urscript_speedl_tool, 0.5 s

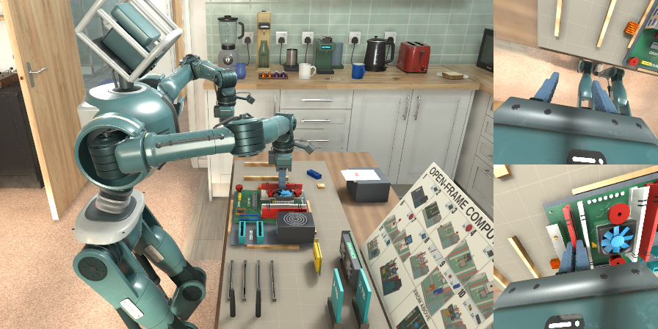R 112 609 1152, 1 100 0, -2 0 -100, 5. L -69 521 1349, 0 100 0, -2 0 -100, 62. Base. Camera 683, 0 42 91, 100 0 0

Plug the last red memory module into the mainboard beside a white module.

speedl(in_tool([0.000, 0.000, 0.022, 0.01, -0.02, 0.00]), a=5) # right
rq_move(254) # right
speedl(in_tool([0.000, 0.000, 0.000, 0.00, 0.00, 0.00]), a=5) # left
rq_move(111) # left
set_base([0.000, 0.000, 0.000])
